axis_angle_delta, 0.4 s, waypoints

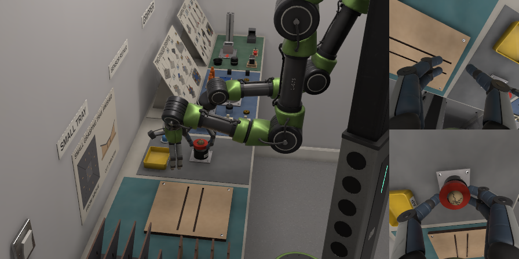R 471 142 64, -4 -3 -100, -86 -51 5, 47, tips 0 -32 145, 12 32 146, -12 31 146. L 420 349 119, -5 4 -100, 75 -66 -7, 44, tips 0 31 145, 12 -30 146, -12 -30 146. Base. Camera -560 1462 1170, 53 -66 -53, -78 -62 0

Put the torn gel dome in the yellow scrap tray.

right position: -0.1 -0.1 1.7; rotation: -0.57 0.71 0.41 0.2; gripper: 3.2; thumb: 0.0 2.5 -0.7; index: 0.0 -2.1 -0.5; middle: 0.0 -1.9 -0.5
left position: 0.0 0.0 0.0; thumb: 0.0 0.0 0.0; index: 0.0 -0.1 0.0; middle: 0.0 -0.1 0.0
base: 0.0 0.0 0.0
